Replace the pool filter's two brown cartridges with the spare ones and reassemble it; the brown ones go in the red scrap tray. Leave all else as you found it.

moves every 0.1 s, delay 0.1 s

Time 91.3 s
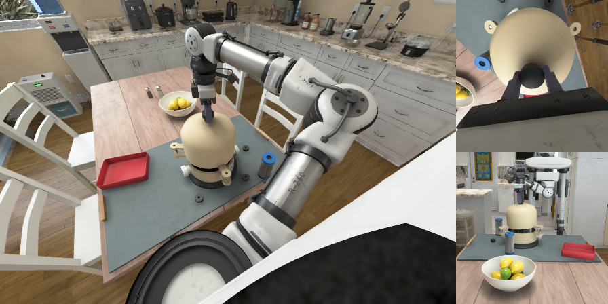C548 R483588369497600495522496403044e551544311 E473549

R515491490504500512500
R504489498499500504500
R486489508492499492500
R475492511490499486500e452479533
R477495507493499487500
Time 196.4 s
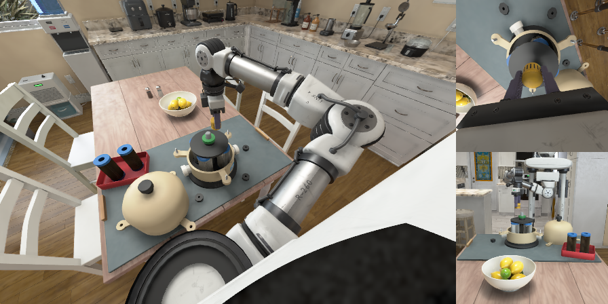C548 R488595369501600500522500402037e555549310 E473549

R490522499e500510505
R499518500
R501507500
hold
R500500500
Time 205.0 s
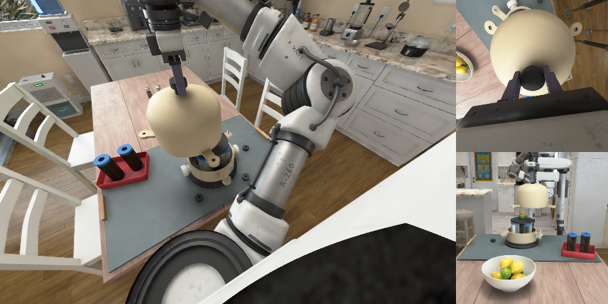C548 R471553357500600500531500405044e540536315 E473549

R526530528500507500500e514517501
R517541519500505500500e515523502
R509546510e514524502
R503544504e512518499
R500537501e509505495
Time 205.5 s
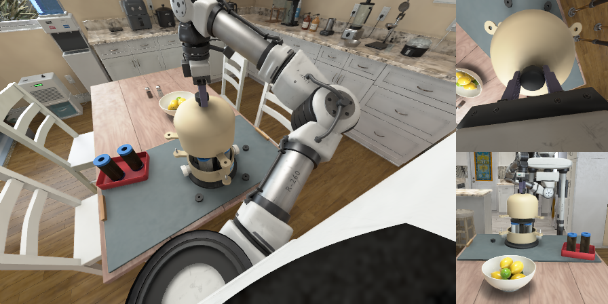C548 R481573368500600500522500403044e547546315 E473549

R499531499e507502495
R500526499e506506498
R500515500
hold
hold
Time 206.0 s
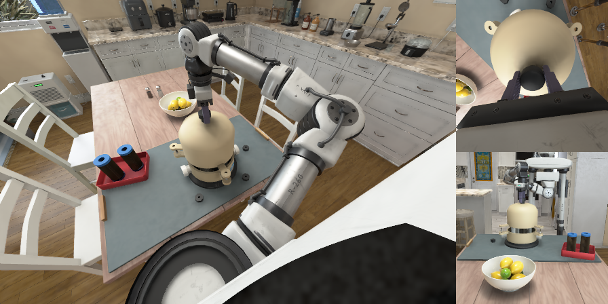C548 R481587368500600500523500403044e551550314 E473549

R500497499
hold
hold
R501502500500501499500
R501507500501501498500
R501510500
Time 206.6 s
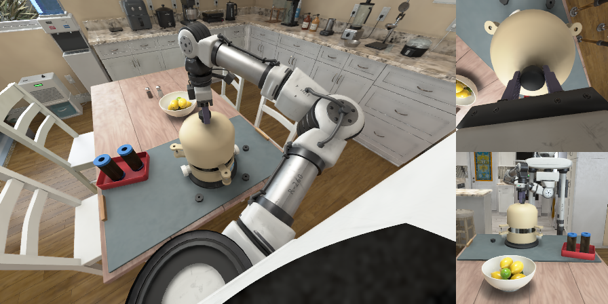C548 R481588368501600500522500402044e551550314 E473549

R501510500
R500511500
R499513500
R498511499
R499507499
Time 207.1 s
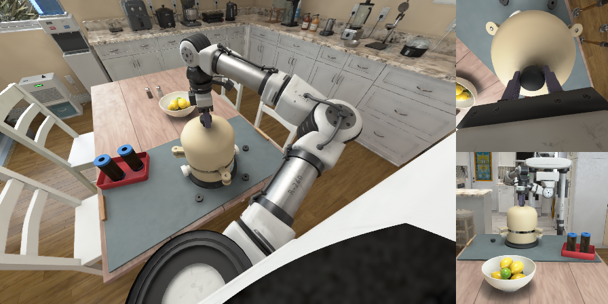C548 R481593368501600502522501402044e552553315 E473549

hold
hold
R501503499500501499500
R499505497501501498500e500496498
R499506496502501497500
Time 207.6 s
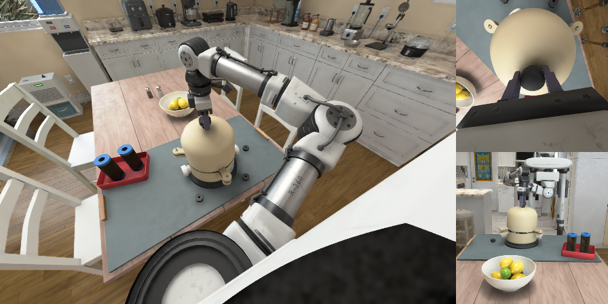C548 R481594367502600504522503403044e552553314 E473549

R499505496502501497500
R500503497501501498500
hold
hold
R499501500
R500502500499500499521
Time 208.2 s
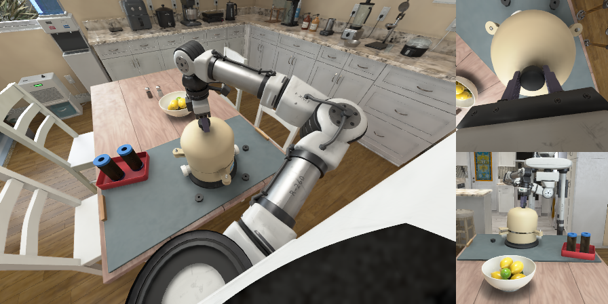C548 R480595366504600507522506403044e553551313 E473549

R500502500
R500502500500500500500
hold
hold
hold
hold
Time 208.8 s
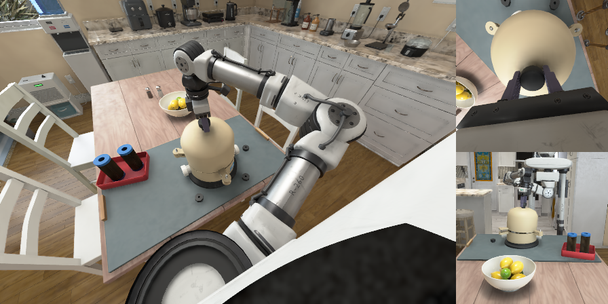C548 R480595366505600507522506403051e552551314 E473549

R500500500
hold
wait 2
R500487500
R500473501500501500500
R502468503500506500500e492481498
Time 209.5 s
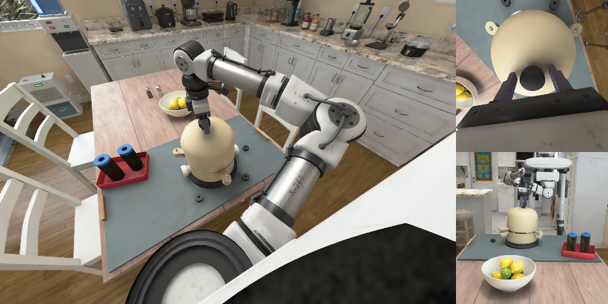C548 R480593366505600507522505403065e552551313 E473549

R505471507499512499460e491480498
R507480510500516499460e491485500
R508491511500518498460e493490501
R508498512499519498460e493493502
R508500512499519499470e493495503
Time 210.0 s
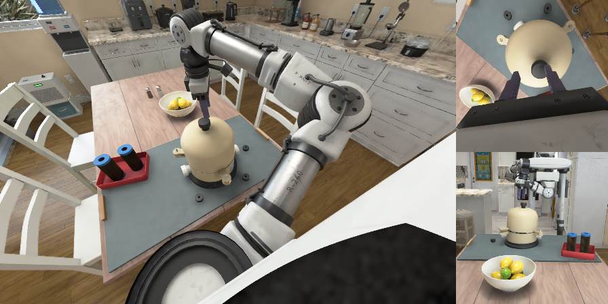C548 R483581370508600505500505400043e548543313 E473549

R508502512500519499500e495497502
R508503511500519499500e494497503
R508504511499519499500e494498504
R508504511499519499500e494499505
R508505512499519499500e494500505
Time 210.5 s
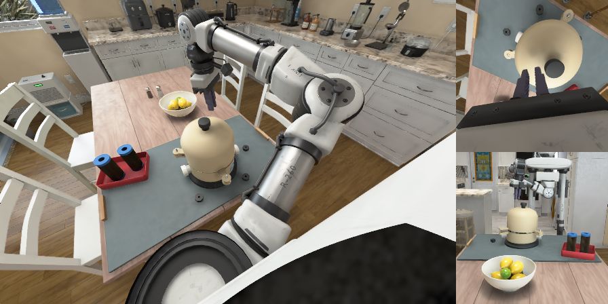C548 R487582377511599499464503407013e545541315 E473549

R508505512499519499500e493500505
R507505511499518499500
R507506511499518499500
R507507511499519499500
R507507511499519499500
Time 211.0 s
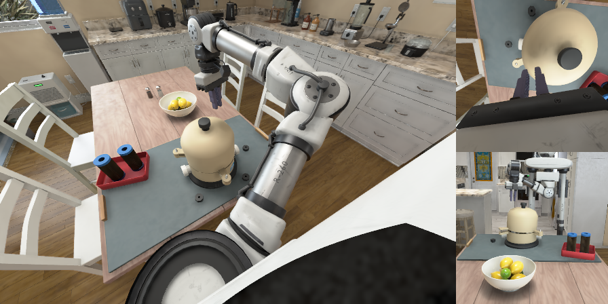C548 R492585383512599493434502425013e541542318 E473549

R507508511499519500500e494503506
R507509511499519500500e494503506
R507510511498519500500e494505506
R507512511498518500500
R507514512499518500500
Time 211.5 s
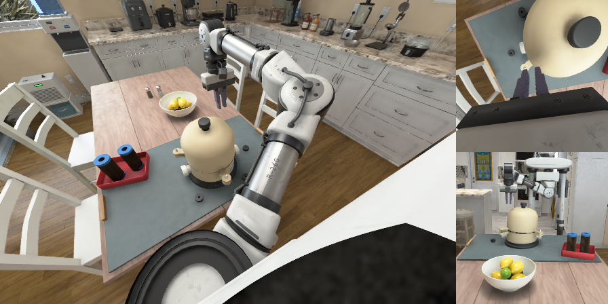C548 R495589389509599486411501454013e538544321 E473549

R507515512499519500500
R507517512499519500500
R507521511499519500500
R506528512499519500500e498513506
R506535512499518501500e499516507
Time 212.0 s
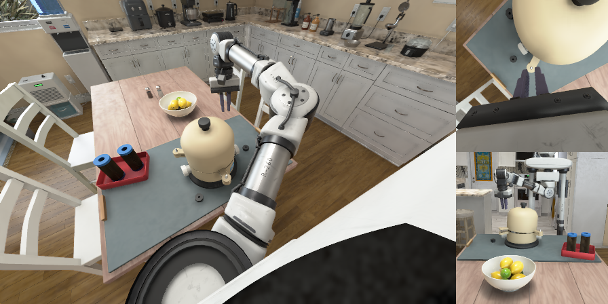C548 R499598395503598481401501487013e536550325 E473549

R505543509499514501500e502521506
R504549506499510500500e504525505
R502545504500505500500e504523504
R500534502e503515502
R500518500e502508501
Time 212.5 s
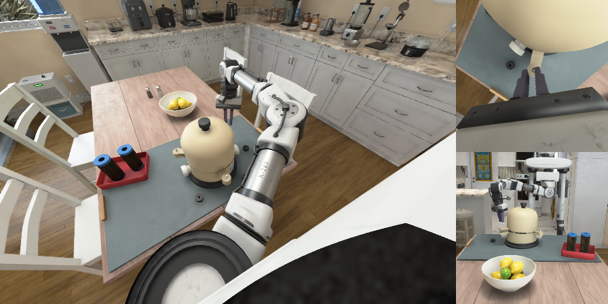C548 R501621400498598479401500511013e537561328 E473549

R500505500
hold
hold
R499506499
R499512499
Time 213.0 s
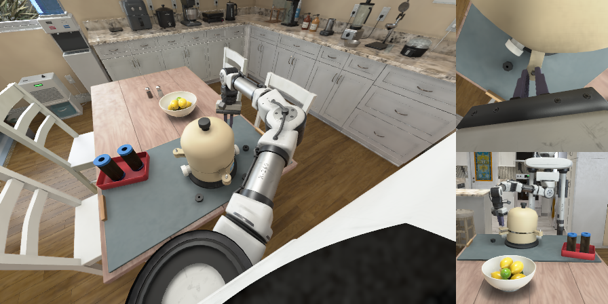C548 R501626400498598479401500510013e537564328 E473549

R499514499500501500500
R500512500
R500515500
R500520500
R500522500
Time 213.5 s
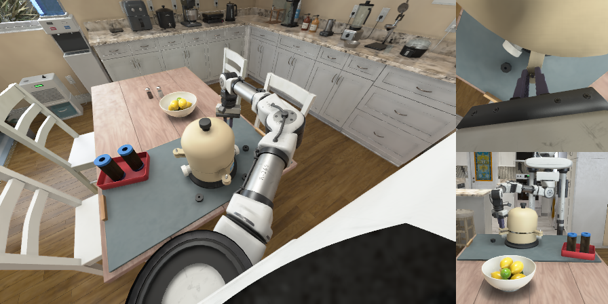C548 R501631400498598480401500511013e537566329 E473549

R500520499
R500516499
R500515499
R500517499
R500518499
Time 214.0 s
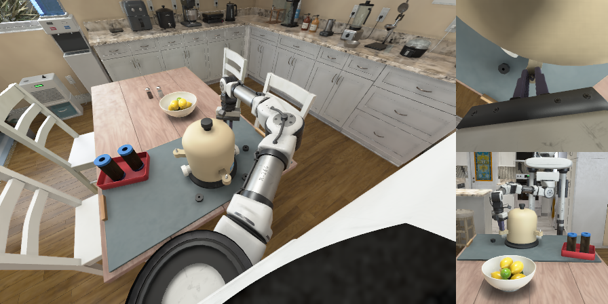C548 R501634400497598481401500511013e538569329 E473549

hold
hold
R500505499e499499501
R501491499e499492500
R505472498499502500500e502483496
R511457497500506500538e504477494
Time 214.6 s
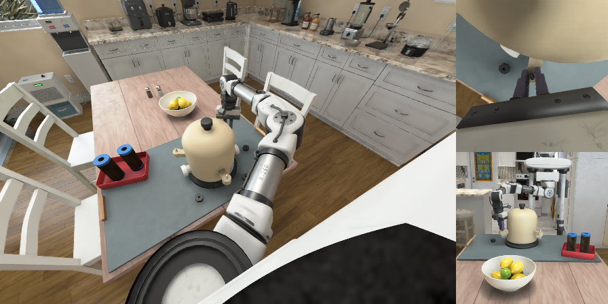C548 R501631399498598479401500512013e538567328 E473549

R520470496500511500500
R528492496500516500500
R532509495499519500500
R533518495500519501500
R531530496500517500500e519513488
